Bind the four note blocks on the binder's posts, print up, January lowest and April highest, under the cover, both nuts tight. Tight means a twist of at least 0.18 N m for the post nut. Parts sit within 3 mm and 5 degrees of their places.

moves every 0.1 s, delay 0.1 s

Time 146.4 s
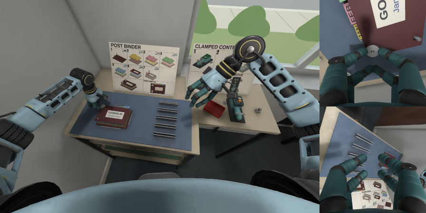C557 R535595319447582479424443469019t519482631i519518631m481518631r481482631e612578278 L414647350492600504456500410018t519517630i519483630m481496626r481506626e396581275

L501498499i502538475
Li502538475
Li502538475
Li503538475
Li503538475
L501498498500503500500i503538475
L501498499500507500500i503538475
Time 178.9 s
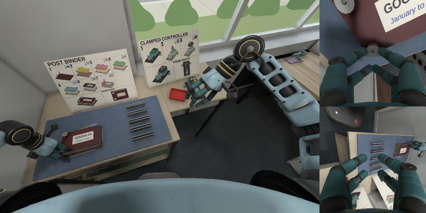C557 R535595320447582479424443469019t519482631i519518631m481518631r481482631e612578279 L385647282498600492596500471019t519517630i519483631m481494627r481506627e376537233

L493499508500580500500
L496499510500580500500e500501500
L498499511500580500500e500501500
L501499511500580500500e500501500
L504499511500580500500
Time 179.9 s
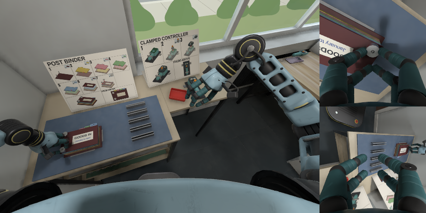C557 R535594320447582479424443469019t519482631i519518631m481518631r481482631e612578278 L384646290495600506420500440019t519517630i519483631m481494627r481506627e376536234

L513499499500580500500
L513499497500580500500
L513499494500580500500
L511499491500580500500
L509499489500580500500
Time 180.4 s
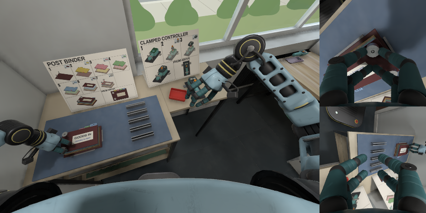C557 R535594320447582479424443469019t519482631i519518631m481518631r481482631e612578278 L389646290504600507410500544019t519517630i519483631m481494627r481506627e376535235

L507499488500580500500
L505499487500576500500
L503499490500556500500
L501499494500532500500
hold
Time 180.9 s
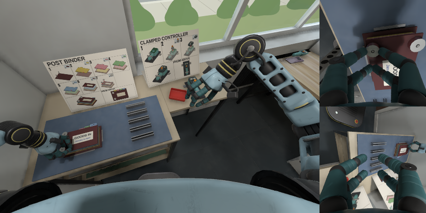C557 R535594320447582479424443469019t519482631i519518631m481518631r481482631e612578278 L391646286508600501492500600019t519517630i519483631m481494627r481506627e376535235

hold
hold
hold
hold
L501498500500492500500t500494498i500510496m500503498r500496498
L501498501500482500500t500501500i500501500m500501500r500501500
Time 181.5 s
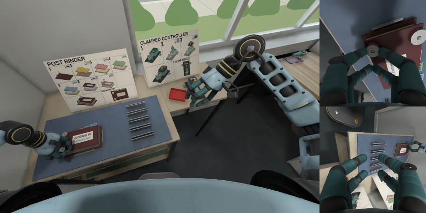C557 R535594320447582479424443469019t519482631i519518631m481518631r481482631e612578279 L391646286508600500504500600019t519517630i519483631m481494627r481506627e376535235

L500498504500463500500t500502500i500498500m500498500r500502500
L498499507500445500500t500504500i500496500m500496500r500504500
L496499508500432500500t500505500i500494500m500490502r500510502
L495499508500426500500t500505500m500488503r500512503
L493499507500424500500t500503500i500498500m500489503r500511503
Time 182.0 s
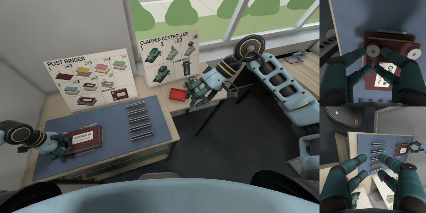C557 R535594320447582479424443469019t519482631i519518631m481518631r481482631e612578279 L391646288508600503454500589027t519522631i519479631m481490628r481511628e376535235

L491499505500423500500t500500501m500492502r500508502
L490500503500423500500t500499500m500495501
L489500501500423501500m500497501r500503501
L489500498500423501500
L490499496500423501500
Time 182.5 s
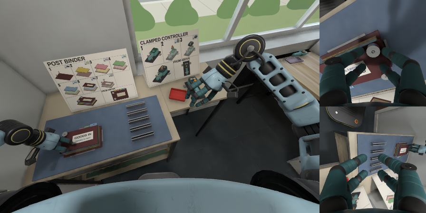C557 R535594320447582479424443469019t519482631i519518631m481518631r481482631e612578279 L387646290501600508400500504032t519524631i519476631m481478631r481522631e376535235

L491499494501423500500m500499500r500501500
L492499492501423500500
L494499490501423500500
L496499488500423500500
L498499488500423500500
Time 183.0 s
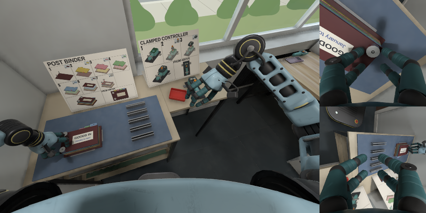C557 R535594320447582479424443469019t519482631i519518631m481518631r481482631e612578279 L383646288493600504457500410031t519524631i519476631m481477631r481524631e376535234

L500499488500424500500
L502500488500424500500
L505500488500423500500
L507500490500423500500
L509499491500423500500
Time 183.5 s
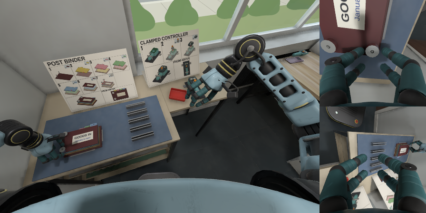C557 R535594320447582479424443469019t519482631i519518631m481518631r481482631e612578279 L383646284493600496548500412031t519524631i519476631m481477631r481524631e376536233

L511499493500423500500
L512499495500423500500
L512500498500423500500
L512500500500424500500
L512500503500424500500
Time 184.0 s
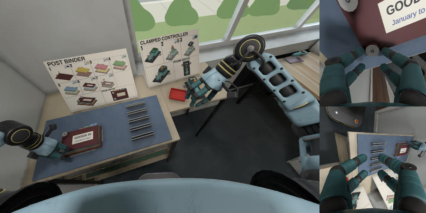C557 R535594320447582479424443469019t519482631i519518631m481518631r481482631e612578279 L387646281500600492600500499031t519524631i519476631m481477631r481524631e376536233

L510500504500427500500
L507500504500447500500
L504499502500469500500
hold
hold
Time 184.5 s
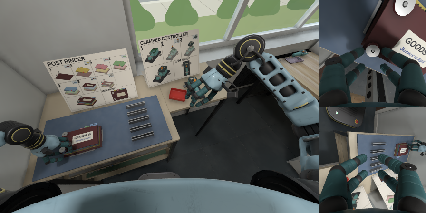C557 R535594320447582479424443469019t519482631i519518631m481518631r481482631e612578279 L390646283506600495564500576031t519524631i519476631m481477631r481524631e376537233

hold
hold
hold
L500500499500503500500t500496500i500505500m500505500r500495500
L500500498500505500500
L500500498500507500500t500496500i500505500m500505500r500495500
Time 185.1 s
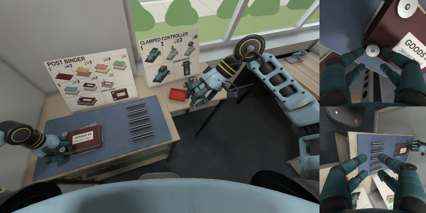C557 R535594320447582479424443469019t519482631i519518631m481518631r481482631e612578279 L390646283506600495564500577027t519522631i519478631m481478631r481522631e376537233

L500499498500510500500t500496500i500505500m500505500r500495500
L499499497500519500500t500496500m500504500r500496500
L497499496500532500500t499500500i500502499m500501500r500499500
L494500495500549500500t500496498i500510496m500507497r500493497
L491500495500564500500t500491496i500517493m500514494r500486494
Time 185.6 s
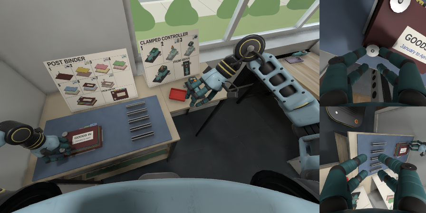C557 R535594320447582479424443469019t519482631i519518631m481518631r481482631e612578279 L390646282505600493581500558022t519519631i519481632m481484631r481516631e376537233

L490499497500574500500t500488495i500521491m500517492r500483492
L489499499500578500500i500520492m500512494r500488494
L489499502500580500500t500488496i500521492m500508497r500492497
L490499504500580500500
L492499507500581500500
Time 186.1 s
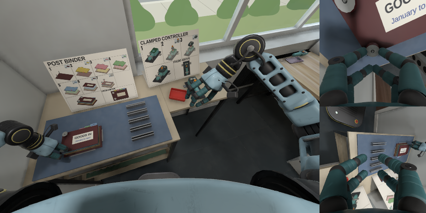C557 R535594320447582479424443469019t519482631i519518631m481518631r481482631e612578279 L386646281498600492596500473019t519518630i519483631m481494627r481506627e376537233

L494499509500581500500
L496499510500581500500
L499499511500581500500
L502499511500581500500
L504499511500580500500e499501498
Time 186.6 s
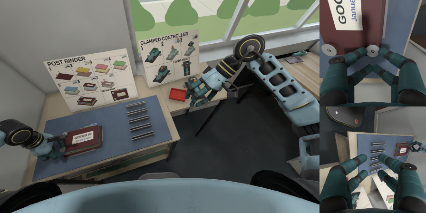C557 R535594320447582479424443469019t519482631i519518631m481518631r481482631e612578279 L382646285492600498518500402019t519518630i519483631m481494627r481506627e376536234

L507499510500580500500
L509499508500580500500
L511499506500581500500
L513499504500581500500
L513499502500581500500
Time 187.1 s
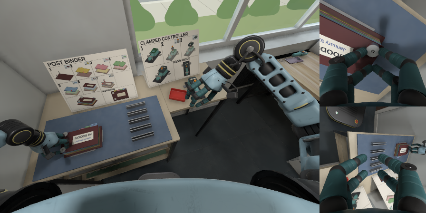C557 R535595320447582479424443469019t519482631i519518631m481518631r481482631e612578278 L384647290495600506420500440019t519518630i519483631m481494627r481506627e376537234

L514499499500581500500
L513499496500581500500
L512499493500580500500
L511499491500580499500
L509499489500580500500
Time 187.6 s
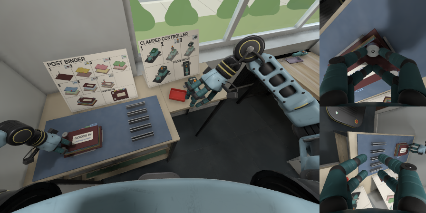C557 R535595320447582479424443469019t519482631i519518631m481518631r481482631e612578278 L389647290504600507416500554019t519518630i519483631m481494627r481506627e376536235

L507499488500581500500
L504499487500577500500
L502499490500556500500
L501499494500532500500
hold
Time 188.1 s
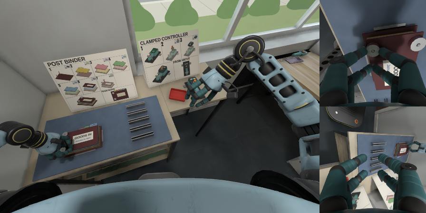C557 R535595320447582479424443469019t519482631i519518631m481518631r481482631e612578278 L392647286508600501494500600019t519518630i519483631m481494627r481506627e376535235

hold
hold
hold
L500498500500492500500t500494498i500510496m500504498r500496498
L500498501500482500500t499500500i500501500m500500499r500500501
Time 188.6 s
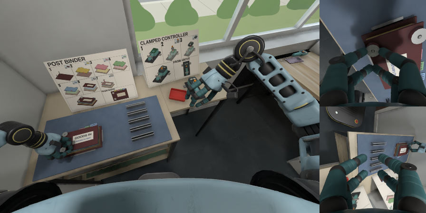C557 R535595320447582479424443469019t519482631i519518631m481518631r481482631e612578278 L392647286508600500504500600019t519518630i519483631m481494627r481506627e376535235

L499498504500462500500t500502500i500498500m500498500r500502500
L498498507500444500500t500504500i500496500m500496500r500504500
L497498509500431500500t501506500i500494500m500490502r500510501
L495499509500426500500t500506500m500488502r500512502
L493499507500424500500t500502501i500497500m500489503r500511503
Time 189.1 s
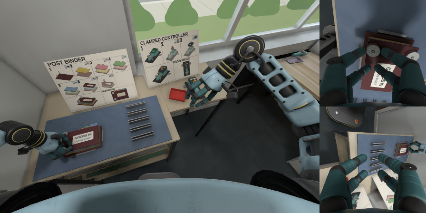C557 R535595320447582479424443469019t519482631i519518631m481518631r481482631e612578279 L391646288507600504445500584030t519524631i519478631m481488628r481513628e376535235

L491500505500423500500t500499500m500492502r500508502
L490500503500422500500t500498500r500505501
L489499501501422500500m500497501
L489499498501422500500
L489499496500422500500r500501500
